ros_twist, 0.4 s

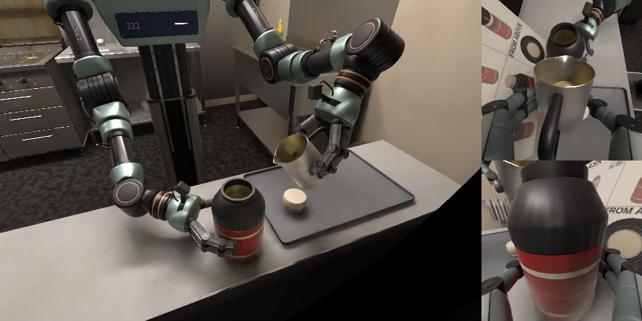R 651 71 61, 50 86 -13, 87 -50 0, 97, tips 0 -58 146, 12 55 147, -12 55 147. L 639 226 185, 14 -54 -83, -99 -7 -12, 66, tips 0 43 146, 12 -40 147, -12 -41 147. Base. Camera 975 -17 462, -78 24 -58, 31 95 -1

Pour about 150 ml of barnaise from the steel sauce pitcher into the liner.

right_twist: {linear: {x: 0.000, y: 0.001, z: 0.000}, angular: {x: 0.00, y: 0.00, z: 0.00}}
right_gripper: {position: 0.081}
right_thumb: {thumb_x: 0.000, thumb_y: 0.000, thumb_z: 0.000}
right_index: {index_x: 0.000, index_y: 0.000, index_z: 0.000}
right_middle: {middle_x: 0.000, middle_y: 0.000, middle_z: 0.000}
left_twist: {linear: {x: -0.086, y: 0.188, z: -0.069}, angular: {x: -0.51, y: -0.11, z: 0.39}}
left_gripper: {position: 0.052}
left_thumb: {thumb_x: 0.000, thumb_y: 0.000, thumb_z: 0.000}
left_index: {index_x: 0.000, index_y: 0.000, index_z: 0.000}
left_middle: {middle_x: 0.000, middle_y: 0.000, middle_z: 0.000}
cmd_vel: {linear: {x: 0.000, y: 0.000}, angular: {z: 0.000}}
